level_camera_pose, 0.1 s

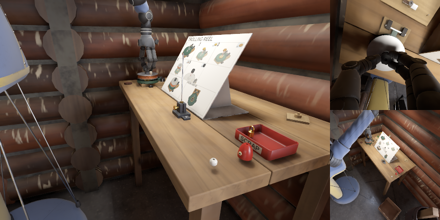R -103 143 1046, -1 100 0, 64 1 -77, 17, tips 0 -21 176, 15 19 177, -15 19 177. Base. Camera 1083, 0 36 93, 100 0 0
R474536512499600500564501423017t500500500i500500500m500500500 B500500500

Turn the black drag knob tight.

R474536512499600500523500403002t500526487i500479491m500479491
